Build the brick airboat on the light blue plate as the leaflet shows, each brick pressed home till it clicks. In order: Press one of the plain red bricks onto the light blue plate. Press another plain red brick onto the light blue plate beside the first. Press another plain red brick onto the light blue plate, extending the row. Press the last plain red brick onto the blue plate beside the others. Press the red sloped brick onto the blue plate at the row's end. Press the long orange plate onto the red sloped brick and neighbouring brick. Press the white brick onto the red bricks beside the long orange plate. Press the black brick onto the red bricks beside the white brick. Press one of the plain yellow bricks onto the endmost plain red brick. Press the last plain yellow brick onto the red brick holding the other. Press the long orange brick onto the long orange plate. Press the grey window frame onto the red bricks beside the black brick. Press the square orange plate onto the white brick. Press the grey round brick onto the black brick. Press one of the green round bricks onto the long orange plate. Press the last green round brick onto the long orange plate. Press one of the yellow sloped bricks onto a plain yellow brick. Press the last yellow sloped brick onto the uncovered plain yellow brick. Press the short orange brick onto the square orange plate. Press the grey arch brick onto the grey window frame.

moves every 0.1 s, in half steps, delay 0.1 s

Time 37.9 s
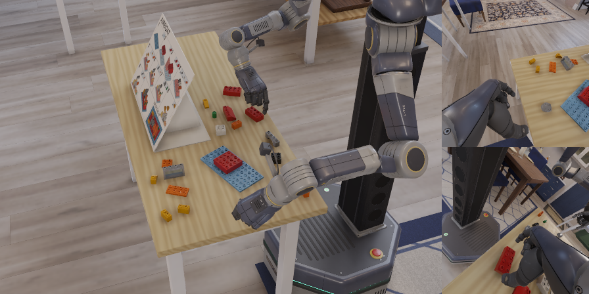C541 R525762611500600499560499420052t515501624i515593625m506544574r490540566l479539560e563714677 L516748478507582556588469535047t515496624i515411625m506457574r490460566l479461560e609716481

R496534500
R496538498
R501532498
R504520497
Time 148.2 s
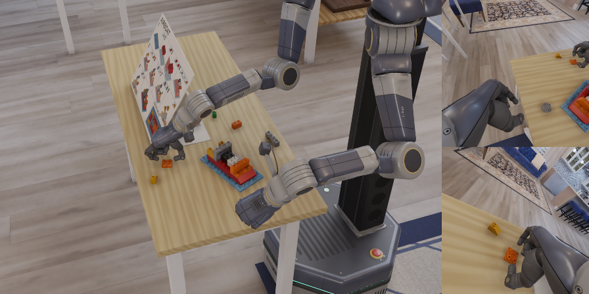C541 R453774551500600501400500501028t516517607i516577607m506543574r490541566l478539559e545723593 L516747478507582556588469535012t515472624i515434625m506457574r490460566l479461560e608718483

R501520498
hold
hold
Rt500504500i500496501
Rt500505500
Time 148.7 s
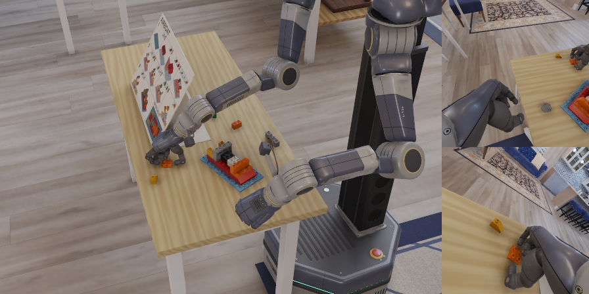C541 R453776551500600500400500501028t516517607i516576607m506543574r490541566l478539559e545723593 L516747478507582556588469535012t515472624i515434625m506457574r490460566l479461560e608718483

Ri500495500
R504504497t501503500i501495500
Ri501495500
Ri500495500
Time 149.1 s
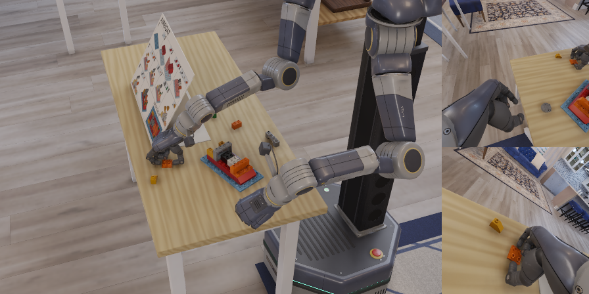C541 R453777551500600500400500501019t517522607i517570607m506543574r490541566l478539559e545723593 L516747478507582556588469535012t515472624i515434625m506457574r490460566l479461560e608718483

Rt500503500i500495500
Ri500495500
Rt500500499i500499499
Rt500502499i501497499m500500498r500500497l501500498
Rt500503499m500500497
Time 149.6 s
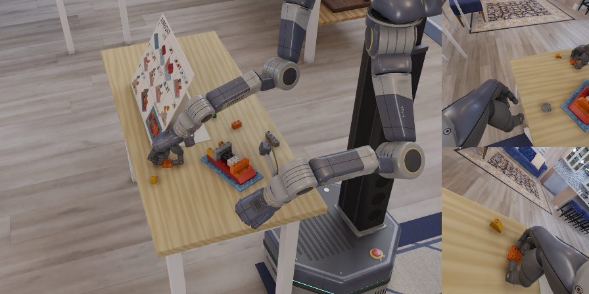C541 R453777551500600500400500501017t517523606i517567607m506543574r490541566l478539559e545723593 L516747478507582556588469535012t515472624i515434625m506457574r490460566l479461560e608718483

R501498498t500504499i500496499m500500497r500500497l501500497
R501494498i500496499m500500497r500500497
R502490496m500500497l500500498
R502482496m500500497r500500497l500500498
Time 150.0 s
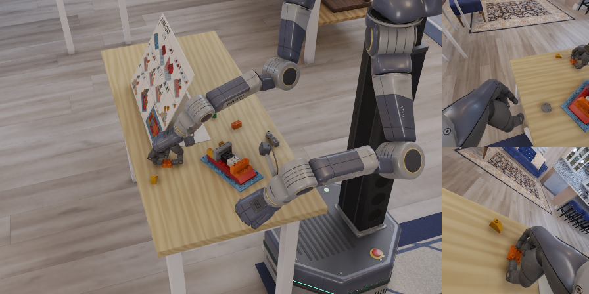C541 R453776551500600501400500501015t517525607i517567608m506543570r490540562l479539556e545723593 L516747478507582556588469535012t515472624i515434625m506457574r490460566l479461560e608718483

R502462496
R504442497500496500500i501495498m500500497r500501497l500501498
R515424494498488499500e510504503
R532418492500478500500
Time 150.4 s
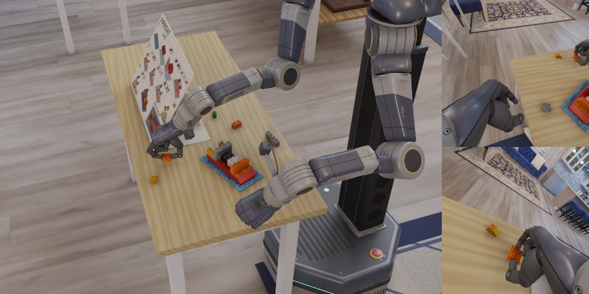C541 R453765551500600500400500499015t517525607i517567608m506543566r490541559l479540554e546723592 L516747478507582557588469535012t515472624i515434625m506457574r490460566l479461560e608718483

R566444488500470500500m500501498r500501499l500501499
R595478484500464500500
R611496481500460500500
R614502480501458498500
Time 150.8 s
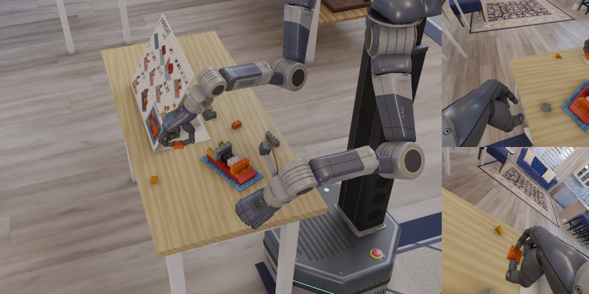C541 R469755549500600500403499475016t517525607i517567608m506544564r490542558l478541552e555728601 L516747478507582557588469535012t515472624i515434625m506457574r490460566l479461560e608718483

R614504480501458498500
R611504481501460498500
R606508481501466498500
R596512482501472498500
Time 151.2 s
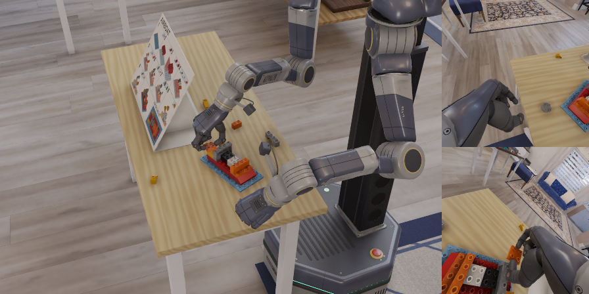C541 R493755545500600500415500447016t517525607i517567608m506544564r490542558l478541552e563732614 L516747478507582557588469535012t515472624i515434625m506457574r490460566l479461560e608718483

R569526487501480498500
R536536492501486498500
R515530497
hold
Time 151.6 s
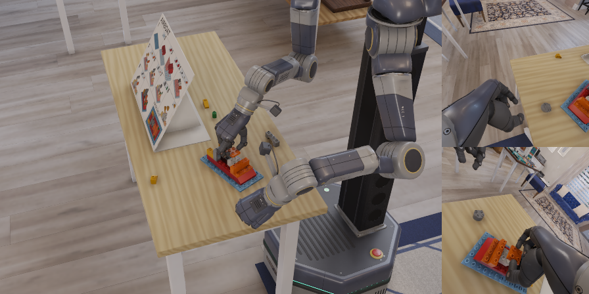C541 R505760544500600501423500436016t517525607i517567608m506544564r490542558l478541552e564733620 L516747478507582556588469535012t515472624i515434625m506457574r490460566l479461560e608718483

R502504496
hold
R502502496498500499500
R500504496498500495500
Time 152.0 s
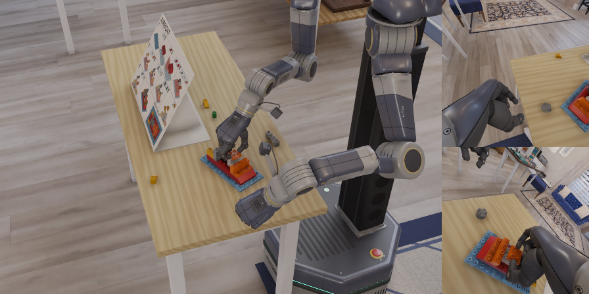C541 R505760543501600500423500436016t517525607i517567608m506544564r490542558l478541552e564733620 L516747478507582556588469535012t515472624i515434625m506457574r490460566l479461560e608718483

R499508493499502490500
R501514494499502490500
R503518495
R504516497500500500500
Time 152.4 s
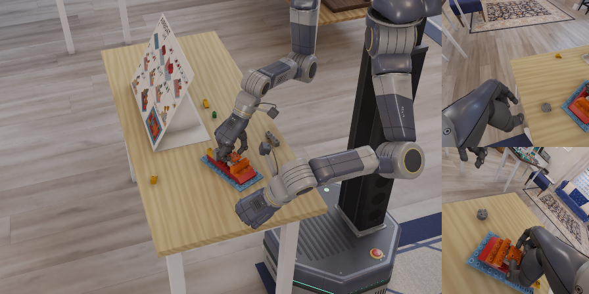C541 R505763542506600499423504436016t517525607i517567608m506544564r490542558l478541552e564733619 L516747478507582557588469535012t515472624i515434625m506457574r490460566l479461560e608718483

R504512497
R505508496
hold
hold
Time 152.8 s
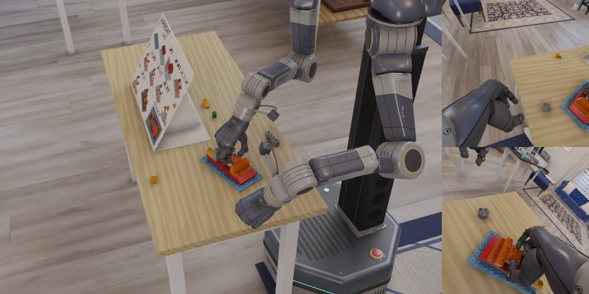C541 R505764542506600499423504436016t517525607i517567608m506544564r490542558l478541552e564733619 L516747478507582556588469535012t515472624i515434625m506457574r490460566l479461560e608718483

R501506498
R503508499
R503510499
hold
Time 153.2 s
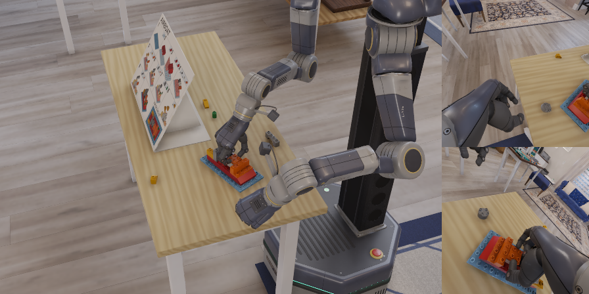C541 R505764542506600498423503436016t517525607i517567608m506544564r490542558l478541552e564733619 L516747478507582556588469535012t515472624i515434625m506457574r490460566l479461560e608718483

hold
R503514499t500504499i501493498m500500501
R503518499t501509497i502488495
R503520499t501515494i503483491
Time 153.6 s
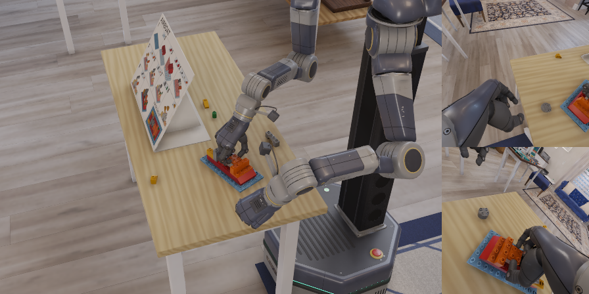C541 R505765542505600498423503436016t517525607i517567607m506544565r490542558l478541552e564733620 L516747478507582556588469535012t515472624i515434625m506457574r490460566l479461560e608718483

R503520499t501516494m500500499r500501499
R503518499l500501499
Rm500501498
Rr499500499
hold
Rt501513496i503487495r500500499
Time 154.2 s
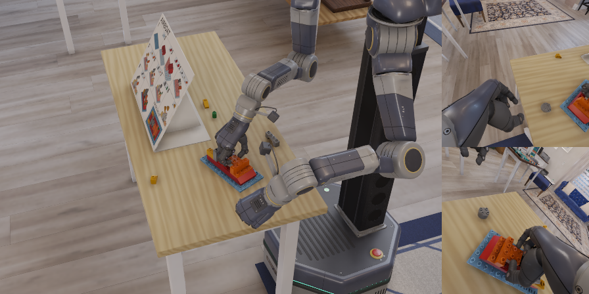C541 R505765542505600498423503436016t517525606i517567607m506545563r490543556l478542551e564733619 L516747478507582556589469535012t515472624i515434625m506457574r490460566l479461560e608718483

R503514499t500504499i501495499r501500500
R503510499t500499500i500501500
R504506497t499497500i499502500
R503502499t499496501i499504500
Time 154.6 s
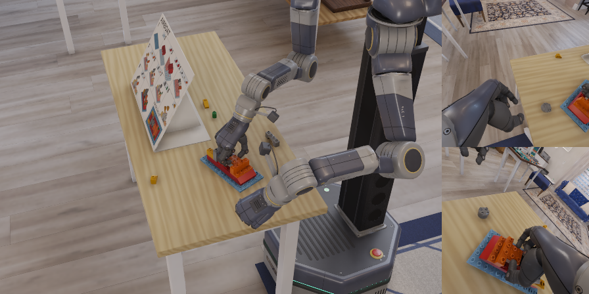C541 R505765542506600499423504436018t518524606i517568607m506545563r491543556l478542551e564733619 L516748478507582557588469535012t515472624i515434625m506457574r490460566l479461560e608718483

R503498499t499495501i499505500
R503496499t499497500i499505500m500499505r499500503l501498503
R504488497m500499506r499499504l500499503
R502478496m500500506r500497505l500498505
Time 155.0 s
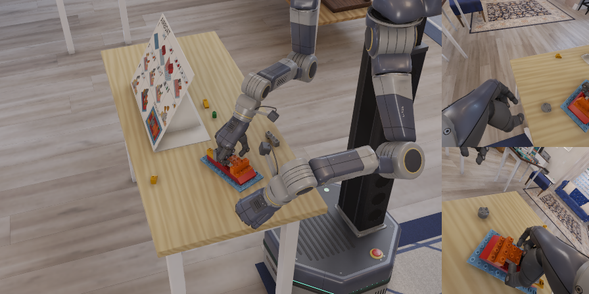C541 R505764542506600499423504436025t516519607i516574607m506544567r490542559l478541554e564733619 L516747478507582556588469535012t515472624i515434625m506457574r490460566l479461560e608718483

R502470496m500500506r500498504l500499503
R501468498m500499505r500498504l500500503
R501480498m500499504r500500502l501500502
R504494497r500500502
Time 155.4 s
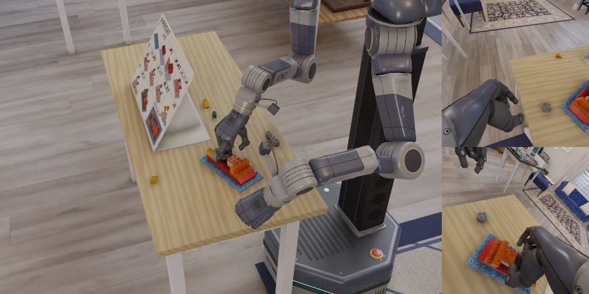C541 R505757542506600499423504436025t516519607i516574607m506544573r490540564l478540558e563733617 L516747478507582557588469535012t515472624i515434625m506457574r490460566l479461560e608718483

R504502497
Rr500500502l500500501
hold
hold
Rl500499501
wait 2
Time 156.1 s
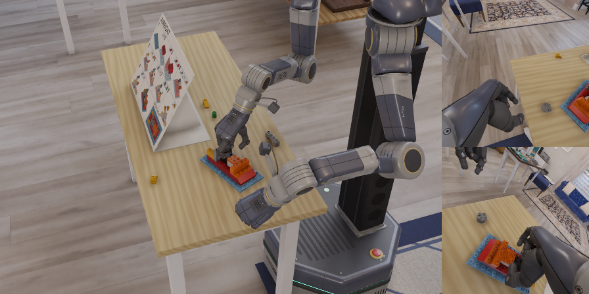C541 R505757542506600499423504436025t516519607i516574607m506544574r490540566l478539560e563733617 L516747478507582556588469535012t515472624i515434625m506457574r490460566l479461560e608718483

Rt501500501i500501502
Rt501496508i499507510
Rt503486515i498519516
Rt498475515i499525513
Rt498475508i500519506
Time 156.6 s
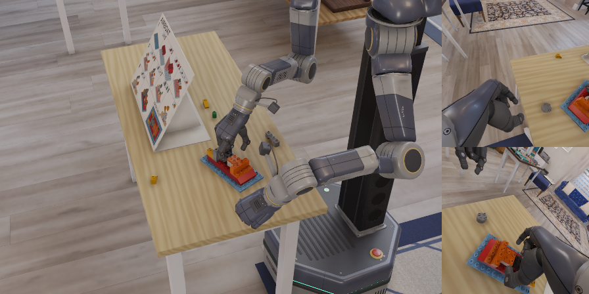C541 R505757542506600499423504436049t518505622i514594624m506544574r490540566l478539560e563733617 L516747478507582556588469535012t515472624i515434625m506457574r490460566l479461560e608718483

Rt499484502i501508501
Rt499494499i500504499
Rt499497499i500503499
hold
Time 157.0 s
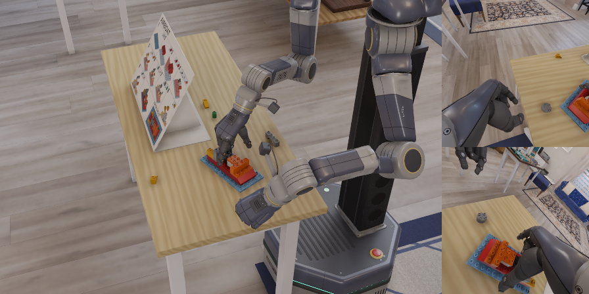C541 R505757542506600499423504436071t515488623i515605624m506544574r490540566l478539560e563733617 L516747478507582556588469535012t515472624i515434625m506457574r490460566l479461560e608718483

Rt500509501i500490501
R504500500t500514502i500486502
R508496502t500514501i500492501
R515498506501500503500i500495500
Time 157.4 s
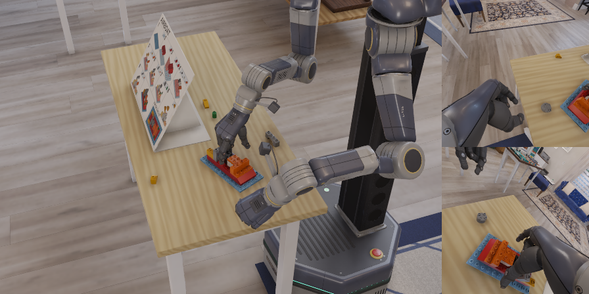C541 R506757543506600499423504436053t515500626i515594625m506544574r490540566l478539560e564733617 L516747478507582557588469535012t515472624i515434625m506457574r490460566l479461560e608718483

R520502509t500499500i500494501m500500499r500501499l501500499
R521502512501500503500t500492498i500499500m500500501r500501500l501500500
R521502512501500503500t500500499i500499500m500500501
R520504509501500503500t500500499
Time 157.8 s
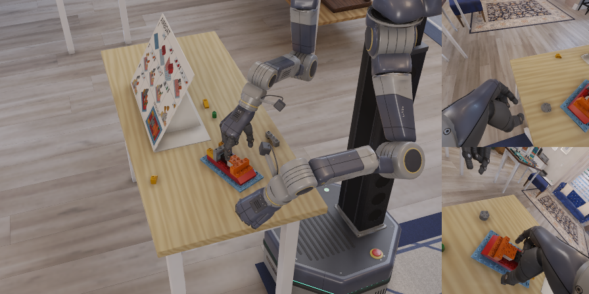C541 R510756546503600499423502436053t515499625i515591626m506543575r490541566l479539560e565733622 L516747478507582557588469535012t515472624i515434625m506457574r490460566l479461560e608718483

R518506508501500503500t500503500
R516506509501500503500t500506500i500494500m500500499
R514506508t500516501i501484500m500500497r500500497l500500498
R515506506501500503500t500499500i500501500m500500499r500499500l500501500
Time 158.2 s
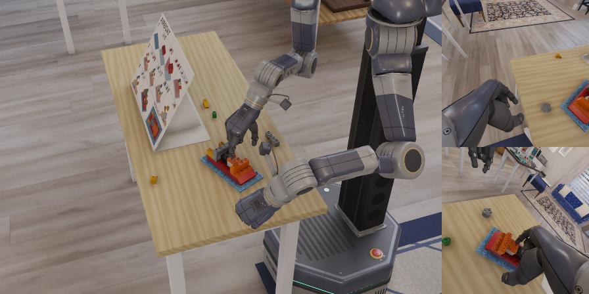C541 R513757548501600499423501436041t515507625i515583626m506544574r490541566l479539559e566733627 L516747478507582557588469535012t515472624i515434625m506457574r490460566l479461560e608718483

R513508505t500496500i500507500m500500501r500500501l500500501
R507512499t500493499l500500501
R504516497
R503520499
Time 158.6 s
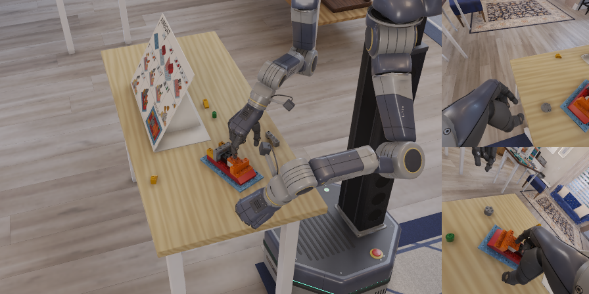C541 R514759549500600499423500436048t515503625i515589626m506544574r490540566l479539560e566733629 L516747478507582556588469535012t515472624i515434625m506457574r490460566l479461560e608718483

R503522499
R502526501i500501500
R504528502
Ri501502500
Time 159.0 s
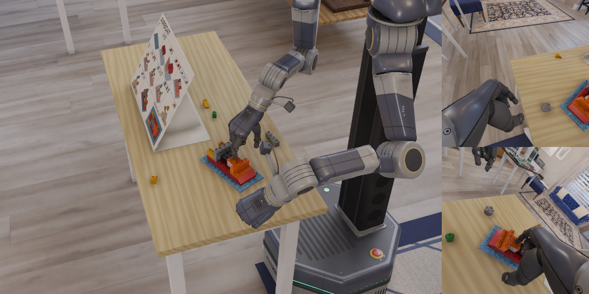C541 R514760548498600497423497437048t515503624i514589625m506544575r490540566l479539560e567733631 L516747478507582556589469535012t515472624i515434625m506457574r490460566l479461560e608718483

R504524502
R503516504
R504510502
R502504501i501501500
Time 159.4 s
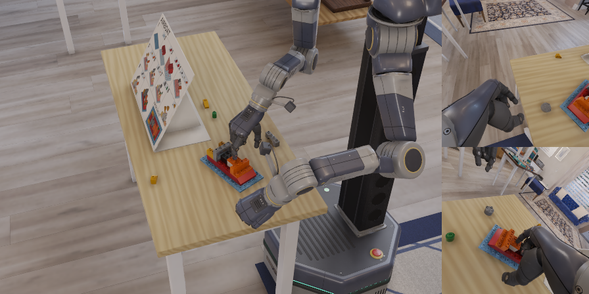C541 R514760549499600497423497436049t515503624i515591625m506544575r490540566l479539560e567733631 L516748478507582556588469535012t515472624i515434625m506457574r490460566l479461560e608718483

R503498499
R503492499
R503488499
Ri500499500
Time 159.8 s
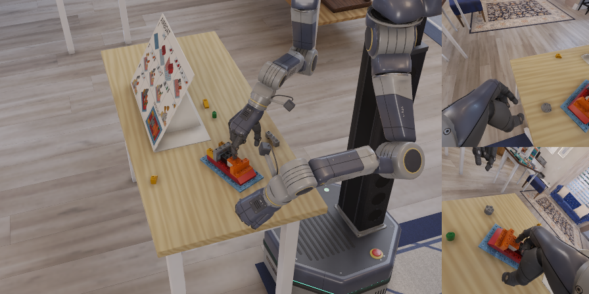C541 R514758549500600499423500436049t515503624i516591625m506544575r490540566l479539560e566733629 L516747478507582556588469535012t515472624i515434625m506457574r490460566l479461560e608718483

hold
R502502496i499499500
hold
R502496501 L501506503493506501500t499507500i500493500
R501476507 L498510517477518505500t499511500i500489500
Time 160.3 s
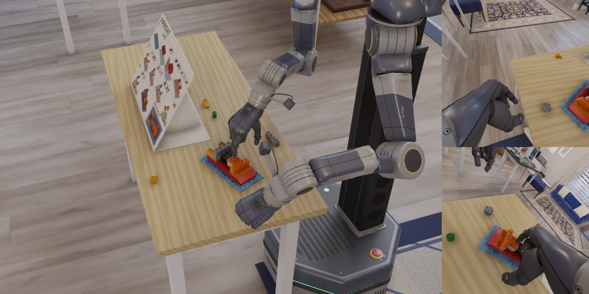C541 R514757549500600499423500437049t515503624i515590625m506544575r490540566l479539560e566733629 L516748478507583555589470534014t515474624i515433625m506457574r490460566l479461560e608718483

R497466526498498499500 L495512529463530509500t500509500i500491500
R489472558494496499500 L497512530459534512500e506506510
R483484584490496497500 L500512530457536515500
R483492593488494498500e544478599 L500512530458536518500t500501500
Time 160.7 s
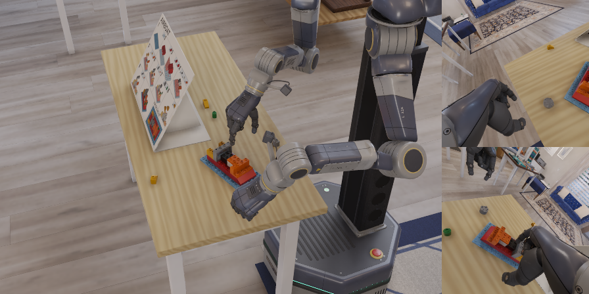C541 R511751561502600495424498435049t515503624i515590625m506544575r490540566l479539560e569732637 L515750484509596525597486518027t515482624i515424625m506457574r490460566l479461560e611720486

R482496595484492496500e550472596 L500516534461534517500
R480496594482492495500e558468582 L497526544469526515500
R480494594482494495500e559468562 L493534558481518510500
R482496595483494493500e554472543 L493538567491510504500
